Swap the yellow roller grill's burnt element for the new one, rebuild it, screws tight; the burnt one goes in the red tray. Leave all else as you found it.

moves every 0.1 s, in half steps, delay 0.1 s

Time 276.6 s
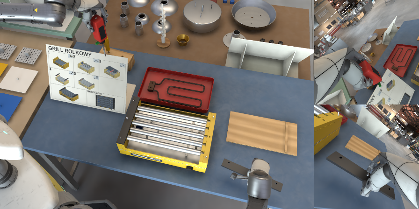C557 R579795359500600500551499586017t516528622i518573623m507549568r489547560e529690279 L426697479500600500434500425036t514476634i526424635m506424635r489453560e320657448

R459456541499536502500t501512497e491438556
R459456541499536502500t501512497e491452547
R456462539499538502500t501512497e492466543
R457466537498538499500t501512497e494480540
R456472539498536499500t501512497e498494538
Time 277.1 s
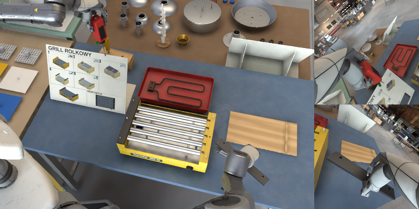C557 R568784370499600501577500563017t516527622i518573623m507549568r489547560e526676289 L426697480500600500434500425036t514476634i526424635m506424635r489453560e320657448

R457476540498536499500t501512497e501508538
R457482540497538500500t501512497e503520542
R456486541499538502500t501512497e502522549
R456488541499536502500t501512497
R456488541500536500500t501512497
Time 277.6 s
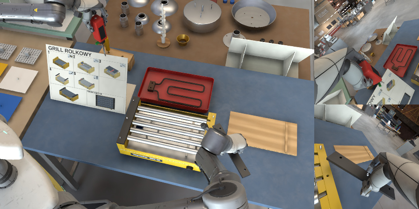C557 R557779380500600501595500533017t516527622i518573623m507549568r489547560e526677297 L426697480500600500434500425036t514476634i526424635m506424635r489453560e320657448

R456488541500538500500t501512497
R456486541498538499500t501512497
R458486543497536500500t501512497e478498584
R456488541499536502500t501512497e475500584
R459488541500536500500e474504578
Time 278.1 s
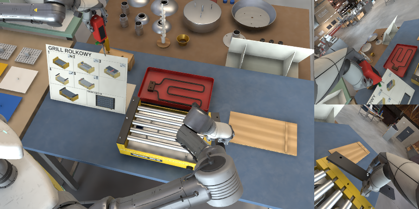C557 R546776391500600500600500499017t516527622i518573623m507549568r489547560e523676315 L426697480500600500434500425036t514476634i526424635m506424635r489453560e320657448

R465490534500532500500e477506563
R473492525500524500500e480508554
R485496511499512502500
hold
R500498497500500500500
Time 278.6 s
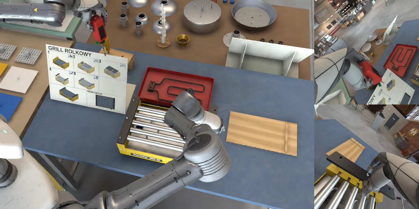C557 R538774399500600500597500474017t516527622i518573623m507549568r489547560e518676328 L426697480500600500434500425036t514476634i526424635m506424635r489453560e320657448

hold
hold
hold
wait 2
R500496494
hold
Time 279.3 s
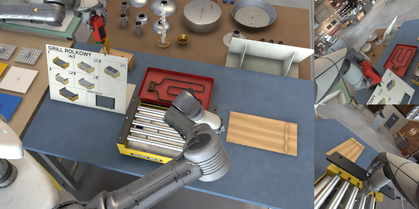C557 R538774399500600500597500474017t516527622i518573623m507549568r489547560e518676328 L426697480500600500434500425036t514476634i526424635m506424635r489453560e320657448

R501498496
hold
hold
R498504496
R495514496500502497500
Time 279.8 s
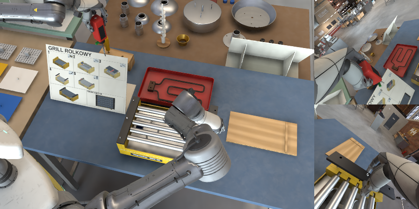C557 R538774399500600500597500474017t516527622i518573623m507549568r489547560e518676328 L426697480500600500434500425036t514476634i526424635m506424635r489453560e320657448

R495522496
R495528496500502497500
R497524497
R500518497501500498500
hold
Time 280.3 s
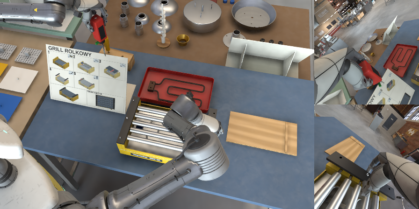C557 R538780399502600500596498473017t516527622i518573623m507549568r489547560e518680330 L426697480500600500434500425036t514476634i526424635m506424635r489453560e320657448

R498500496
hold
hold
R500498497
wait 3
R500500497
R500504497
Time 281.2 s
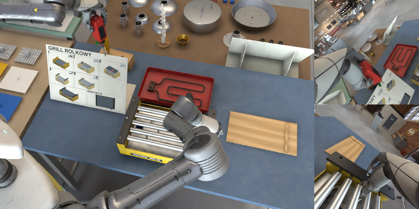C557 R538781399502600500596498473017t516527622i518573623m507549568r489547560e518681331 L426697480500600500434500425036t514476634i526424635m506424635r489453560e320657448

R500508497
R500508497
R498506496
R498506496
hold
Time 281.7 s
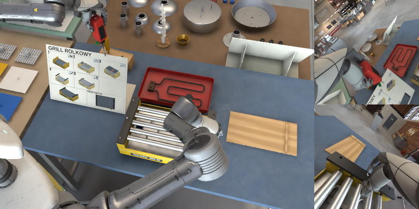C557 R538783399502600500596498473017t516527622i518573623m507549568r489547560e518683331 L426697480500600500434500425036t514476634i526424635m506424635r489453560e320657448

hold
hold
R500502497
R500506497
R500508497
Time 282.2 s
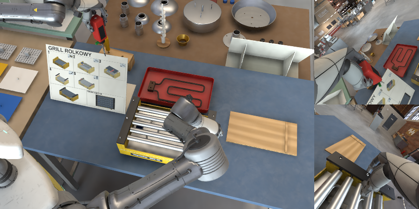C557 R538785399502600500596498473017t516527622i518573623m507549568r489547560e518684331 L426697480500600500434500425036t514476634i526424635m506424635r489453560e320657448

R500508497
hold
hold
Rt501509498i501490496
R500498497t500503500i500496499
R500496497t500499500i500501500
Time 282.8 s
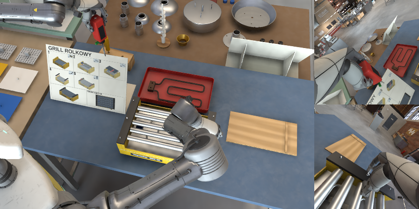C557 R538786399502600500596498473017t516527622i518573623m507549568r489547560e518685332 L426697480500600500434500425036t514476634i526424635m506424635r489453560e320657448

hold
Ri500501500
Rt500499500
Rt500497500i500503500
Rt499493500i499507500m500499504r500498503
Ri499507500m500499506r500497507 Lt506464487m499518493
R500496497t499496500m500500506r500497507 L501496496
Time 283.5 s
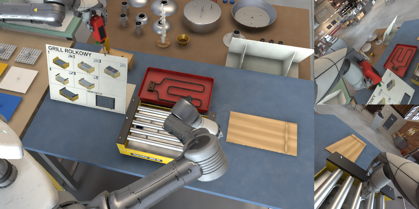C557 R538786399502600500596498473025t515523622i517578624m507548569r489547561e518685332 L426697480500600500434500425036t514476634i526424635m506424635r489453560e320657448

R500484497t500499500m499500507r500499506e495488506 L508500488500502500500
R498468496m499500506r500500504 L518504476
R497452495m500499505r500500503 L534512455500506500500
R495438496503498500500t500499501i500501501 L552520437500508500500
R487438491514492502500t499495505i500505505 L564526423500510500500e559496511
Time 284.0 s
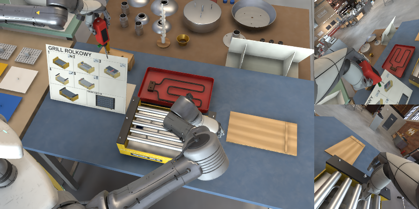C557 R538780399503600500596498473030t515519622i517583624m506547579r489544570e518680330 L430699475500600500432500427036t514476634i526424635m506424635r489453560e323657449

R474444488529486504500t498491508i500508508r500500501 L570528420500512500500t506463487m500518493e566494510
R462448483541478504500t497488510i500509510 L569528417500512500500t506463487e572498509
R452444482550472506500t498489506i500509506 L569528417498512499500t506463487e574500509
R446446480554470508500t498491503i500510503 L568530419500512497500t506464487e580502506
R445448481557470507500t499492501i500510501e529544366 L567530420498510499500t506464487e581504504
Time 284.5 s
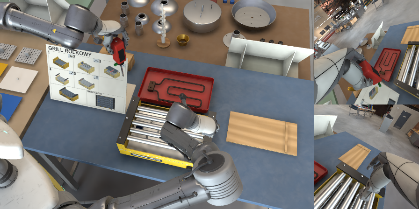C557 R530765397498596528599506489049t511506633i516595635m507547580r489544571e523672309 L449707455500600500425500434036t514476634i526424635m506424635r489453560e339656451

R445448484559468509500t499492500i500511500e523572364 L567530420498510499500t506464487e587508501
R447448485559468509500t498490499i500510499e515586367 L568530422500512500500t506464487e588510497
R447448485559468509500t499491499e504596376 L568530422500512500500t506464487e589510492
R447450485559470509500e495602390 L568530422500512497500t506464487e589512490
R447450485557470507500e488604404 L565528422500512497500t506464487e587514485
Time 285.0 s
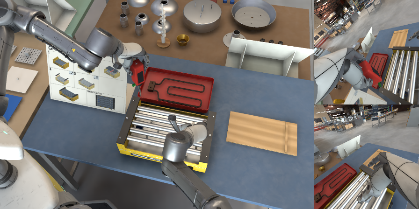C557 R515750395478570568597509521072t509492633i516612634m507547580r489544572e528689275 L468717435500600500419499442036t514476634i526424635m506424635r489453560e362657451

R450454488556470506500e480610419 L563528425498512499500t506464487e588518481
R461466490543476506500e480600440 L561528426498510499500t506464487e585520478
R474478493530484505500e483582464 L558526434500510497500t506464487e579520476
R484488497519492503500e489554482 L542520449500508497500t505464487e558516479
Re495528493 L525510469t505464487
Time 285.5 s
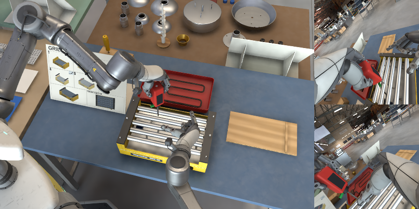C557 R503738393459537583590501544074t509489633i516612634m507547580r489544572e524712257 L486725415500600499413500451036t514476634i526424635m506424635r489453560e385661445

L509502487498502499500t505464487
Lt505464487
Lt505464487
L496496499t505464487
Lt505464487
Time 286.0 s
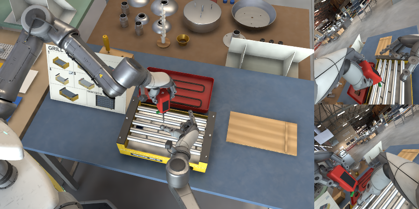C557 R503737393457534584589500545074t509489633i516612634m507547580r489544572e524715256 L490727410501600499412500453036t514476634i526424635m506424635r489453560e389662443

Lt505464487
Lt505464487
R494498500 L495496503t505464487
Lt505464487
Lt505464487
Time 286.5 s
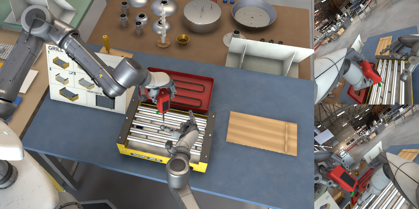C557 R503738393457534584589500545074t509489633i516612634m507547580r489544572e524715256 L490727410501600499412500453036t514476634i526424635m506424635r489453560e389662444

Lt505464487
Lt505464487
R493498505 Lt505464487
R490500515 Lt505464487
R482506530e505538536 Lt505464487
R474514549e505564555 Lt505464487
R467520562498500499500e501580572 Lt505464487
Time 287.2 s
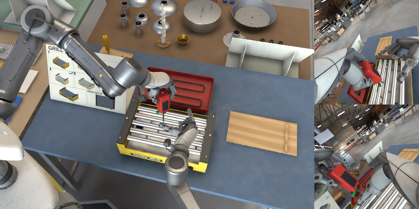C557 R501738396457534584589500546074t509489633i516612634m507547580r489544572e524719260 L490727410501600499412500453036t514476634i526424635m506424635r489453560e389662444

R464520566498500499500e493588578 Lt505464487
R469520557e488578569 L496496499t505464487
R484514539e489554546 Lt505464487
R500506524e492532527 Lt505464487
R511500515e495518515 Lt505464487
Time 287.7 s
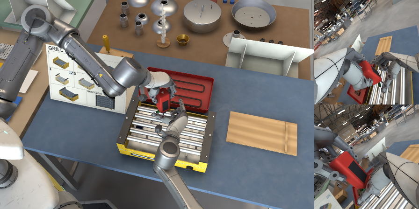C557 R494744411457535583589500546074t509489633i516612634m507547580r489544572e523737276 L490727411501600499412500453036t514476634i526424635m506424635r489453560e389662444

R516498512t500501500e495514509 Lt505464487
R518498510e495512506 Lt505464487
R515498507t501506502e496510505 Lt505464487
Lt505464487i498518495
Rt501509503 Lt505464487i498519495m500519493
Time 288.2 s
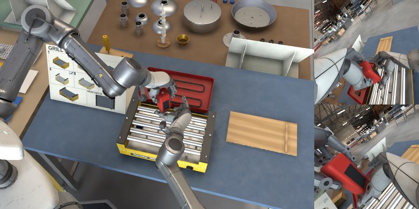C557 R498744415457535583589500546079t508484631i516612634m507547580r489544572e521741278 L490727411501600499412501452036t514476634i526424635m506424635r489453560e389662444

Rt501511504 Lt505463487
R496498499t502512504 Lt505463487
R487498494t502513504 Lt505463487
R479496487t502513504 Lt504465487
R476494479t501511503 Lt504466488i498518495m499519493
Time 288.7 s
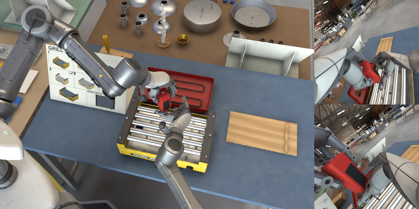C557 R497744414457535584589500546076t508488632i516612634m507547580r489544572e521742278 L490727411502600500412502452036t514475634i525424635m507423635r489453560e389662444

R485488466 Lt504466488
R506480450t500502501 Lt504466488m499518493
R521474439t499494499e507452434 Lt504466488
R528470434t499493498 Lt504465488
R526474443t499494498 Lt504465488
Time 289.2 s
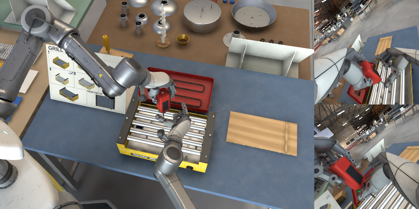C557 R498741403457535584589500545067t510496635i516612634m507547580r489544572e521737267 L490727410501600499412500453036t514476634i525424635m506424635r489453560e389662444

R516482461 Lt504465488
R506488478 Lt504465488
Rt500499500 Lt504465488
Lt504465488
Lt504465488
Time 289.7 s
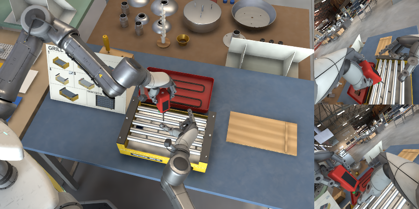C557 R502737394457535583589500546073t509490633i516612634m507547580r489544572e521730256 L490727410501600499412500453036t514476634i525424635m506424635r489453560e389662444

R498498499 Lt504465488
R504498495498498499500 Lt504465488
R517500493495498496500 Lt504465488
R539504489488496492500 L503496497t504465488
R568510482481492486500 L515498495500496500500t504465488
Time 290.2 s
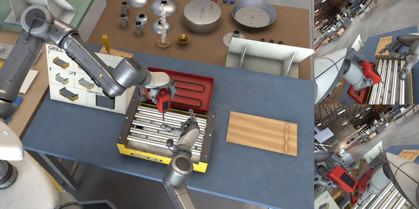C557 R504737394457536583589500547073t509490633i516612634m507547580r489544572e521727255 L490727410501600499412500453036t514476634i525424635m506424635r489453560e389662444

R593516475475490481500e510388482 L538500490500492500500t504465488
R613518468469490478500 L565504483500488500500t504465488
R624518464466488475500 L586506477500486497500t503465488
R625516463464488474500 L599508475500484497500t503465488
R622516466464488474500e504398538 L602508474500482497500t503465488e595524424
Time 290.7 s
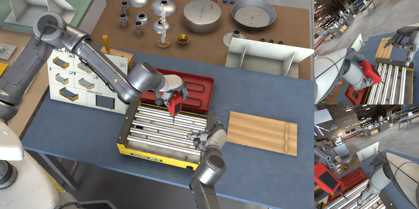C557 R530743387458561567583497555073t509490633i516612634m507547580r489544572e523700252 L504728407500600498416499446036t514476634i525424635m506424635r489453560e402664436

R620516466463490473500e505412552 L600506473500480497500t503465488e593528414
R617518466464490471500 L597506473500482497500t503465488e589534407
R618518468464488471500 L593510475501484496500t503465488e582540402
R613518471463488473500 L578510480501486496500t503465488
R599516475466490475500 L552510486501490496500t503465488
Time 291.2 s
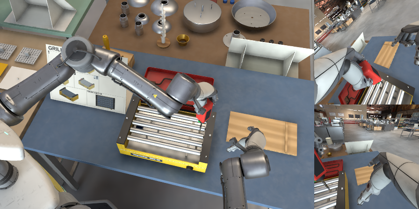C557 R565750377470586540576496565073t509490633i516612634m507547580r489544572e524678264 L531732401500600497426498433036t514476634i525424635m506424635r489453560e426672414

R578516480472492481500 L526506491501494496500t503465488
R549512487479494487500 Lt503465488
R524504494487496491500 L497494500t503465488
R507500498 Lt503465488
R498500499 Lt503465488
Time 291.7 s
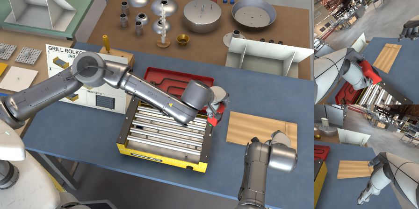C557 R585754371481596520570500571073t509490633i516612634m507547580r489544572e526679274 L540734399502600497429500429036t514476634i525424635m506424635r489453560e432677405

Lt503465488
Lt503465488
Lt503465488
Lt503465488
Lt503466488
Lt503466488
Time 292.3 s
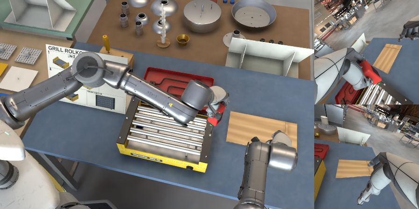C557 R585754371481596519570500571073t509490633i516612634m507547580r489544572e526679274 L540734399502600498429500429036t514476634i525424635m506424635r489453560e432677405

R493496499 Lt503465488
Lt503465488
R494496500 L493494499t503465488m500519493
Lt502465488
Lt502465488
Lt502465488
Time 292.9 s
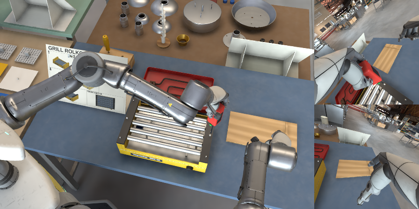C557 R585754371481596519570500571073t509490633i516612634m507547580r489544572e526679274 L539734399502600498429500429036t514476634i525424635m507424635r489453560e432677405

Lt502465488
Lt502465488
Lt502466488m499518493
Lt502466488
Lt502466488
L494502500t502465488
L494510500t502465488
L494512500502498501500t502465488
L496510499t502465488
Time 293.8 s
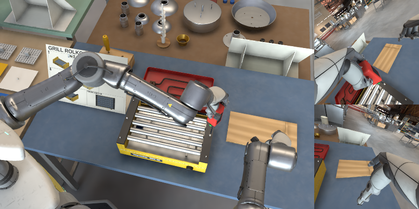C557 R585754371481596519570500571073t509490633i516612634m507547580r489544572e526679274 L539736399502600498429500429036t514476634i525424635m507424635r489453560e432677406

L494508498t502465488
L494510498t502465488
L494508500t502465488
L494510500t502465488
L496512499t502465488m499519493
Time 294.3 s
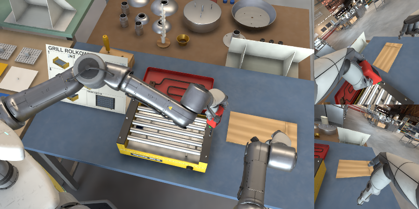C557 R585754371481596519570500571073t509490633i516612634m507547580r489544572e526679274 L539738399502600498430500429036t514476634i525424635m507424635r489453560e432679405

Lt502464487i498518495
Lt502464487i498519495
L496512499t502463487
Lt502463487
Lt502463487
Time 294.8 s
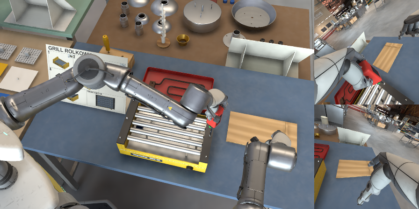C557 R585754371481596519570500571073t509490633i516612634m507547580r489544572e526679275 L539738399502600498430500428036t514476634i525424635m506424635r489453560e432679405

L496512499t502463487m500520493
Lt502463487
L496512499t502463487
Lt502463487
Lt502463487
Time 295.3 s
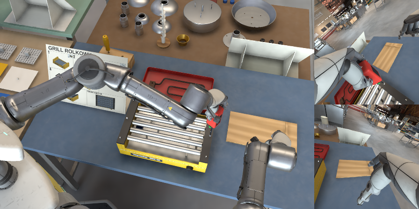C557 R585754371481596519570500571073t509490633i516612634m507547580r489544572e526679275 L539739399502600498430500428036t514476634i525424635m507424635r489453560e432680405

Lt502463487
Lt502463487
L496512499t502463487
Lt502463487
Lt502463487
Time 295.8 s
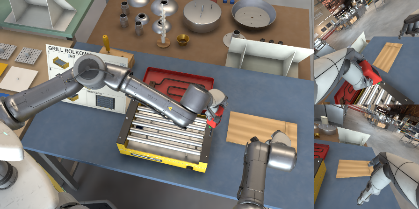C557 R585754371481596519570500571073t509490633i516612634m507547580r489544572e526679275 L539739399502600498430500428036t514476634i525424635m507424635r489453560e432680405

Lt502463487
Lt502463487
Lt502463487
L494512498t502463487
Lt502463487
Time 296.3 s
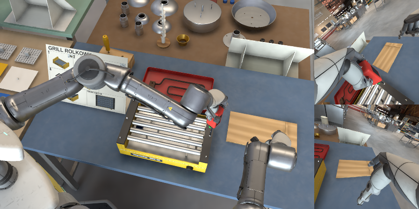C557 R585754371481596519570500571073t509490633i516612634m507547580r489544572e526679275 L539739399502600498430500428036t514476634i525424635m507424635r489453560e432680405

Lt502463487
Lt502463487
Lt502463487
Lt502463487
Lt502463487
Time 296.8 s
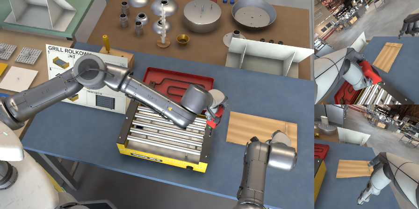C557 R585754371481596519570500571073t509490633i516612634m507547580r489544572e526679275 L539739399502600499430500429036t514476634i525424635m507424635r489453560e432680405

Lt502463487
Lt502463487
Lt502463487
Lt502463487
L496510499t502463487
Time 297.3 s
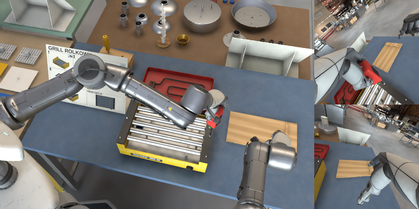C557 R585754371481596519570500571073t509490633i516612634m507547580r489544572e526679275 L539739399502600498430500429036t514476634i525424635m507424635r489453560e432680405

Lt502463487
Lt502463487
Lt502463487
Lt502463487
Lt502463487
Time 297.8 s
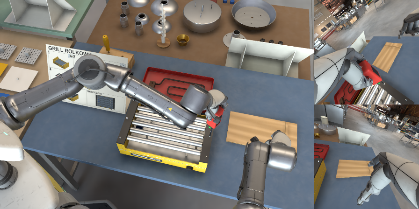C557 R585754371481596519570500571073t509490633i516612634m507547580r489544572e526679275 L539739399502600498430500429036t514476634i525424635m507424635r489453560e432680405

Lt502463487
Lt501463487m499519493
Lt501463487
Lt501463487
L494510500t501463487
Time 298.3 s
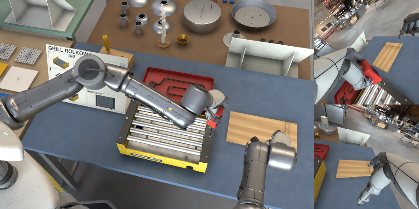C557 R585754371481596519570500571073t509490633i516612634m507547580r489544572e526679275 L539739399502600498430500428036t514476634i525424635m506424635r489453560e432680405

Lt501463487
Lt501463487
Lt501463487i499520494
Lt501463487
L496510499t501463487
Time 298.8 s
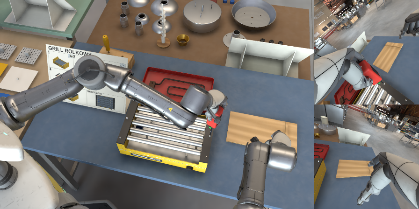C557 R585754371481596519570500571073t509490633i516612634m507547580r489544572e526679275 L539740399502600499431500427036t514476634i524423636m505424635r489453560e433680405

Lt501463487
Lt501463487
Lt500463487
Lt500463487
Lt500463487
Lt500463487
Lt500463487
Lt500463487
Lt500463487m501519493
Lt499463487
Lt499463487
L496508499t499463487
L496502499t499463487
L496500499500500500500t499463487
